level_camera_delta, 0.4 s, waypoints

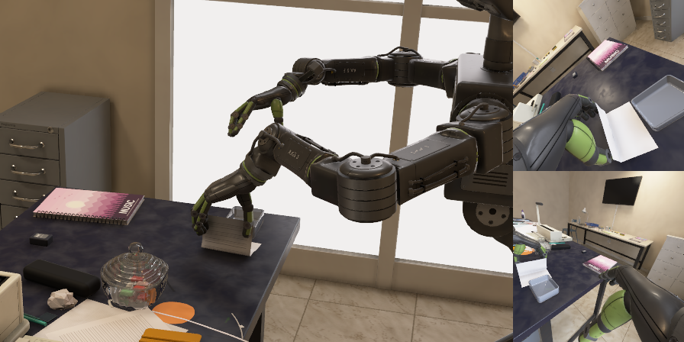R 30 618 1904, -12 83 -54, -94 -27 -20, 96, tips 15 -12 123, 21 106 124, 4 106 125, -13 107 122, -28 104 102. L -34 700 1556, 0 100 1, 97 0 -24, 70, tips 15 -4 124, 21 -89 125, 4 -89 125, -13 -90 121, -27 -92 108. Camera 756, 1 35 94, 100 -4 0

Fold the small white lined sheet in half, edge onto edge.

R500500500 L505508522500500500499t500500500i500500500m500500500r500500500l500500500
